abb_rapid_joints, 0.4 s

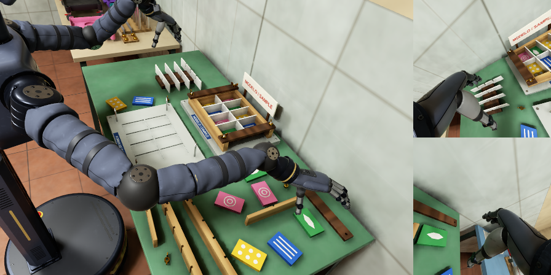R joints 73 74 -76 66 29 -47 46, 594 -740 158, 11 -52 -85, 79 -48 39, 96, tips 15 -12 123, 21 106 124, 4 106 125, -13 107 122, -28 104 102. L joints 70 15 -38 93 32 -110 40, 616 97 260, 0 0 -100, -100 0 0, 96, tips 15 12 123, 21 -106 124, 4 -106 125, -13 -107 122, -28 -104 102. Torso joints 658. Base. Camera 37 -884 801, 48 55 -68, 80 -59 9
T_ROB_R: MoveAbsJ [72.9,73.7,-75.7,66.0,29.4,-47.0,45.7], vmax, fine, tool0;
T_ROB_R: g_MoveTo 96.0;
T_ROB_R: Set_thumb [15.1,-12.1,123.1];
T_ROB_R: Set_index [21.1,105.7,124.2];
T_ROB_R: Set_middle [4.0,106.4,125.3];
T_ROB_R: Set_ring [-12.5,106.8,121.6];
T_ROB_R: Set_little [-28.2,104.4,102.2];
T_ROB_L: MoveAbsJ [70.0,14.5,-37.8,92.9,32.1,-110.0,40.1], vmax, fine, tool0;
T_ROB_L: g_MoveTo 96.0;
T_ROB_L: Set_thumb [15.0,12.0,123.1];
T_ROB_L: Set_index [21.1,-105.6,124.2];
T_ROB_L: Set_middle [4.0,-106.2,125.3];
T_ROB_L: Set_ring [-12.6,-106.9,121.5];
T_ROB_L: Set_little [-28.1,-104.4,102.2];
Set_torso [657.9];
Set_base [0.0,0.0,0.0];

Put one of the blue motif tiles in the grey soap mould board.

T_ROB_R: MoveAbsJ [75.9,71.7,-75.7,59.1,41.4,-65.1,61.8], vmax, fine, tool0;
T_ROB_R: Set_thumb [14.9,-12.0,123.1];
T_ROB_R: Set_index [21.1,105.6,124.3];
T_ROB_R: Set_middle [3.9,106.3,125.3];
T_ROB_R: Set_ring [-12.6,106.7,121.6];
T_ROB_R: Set_little [-28.2,104.3,102.2];
T_ROB_L: MoveAbsJ [70.0,14.5,-37.8,92.9,32.2,-110.1,40.1], vmax, fine, tool0;
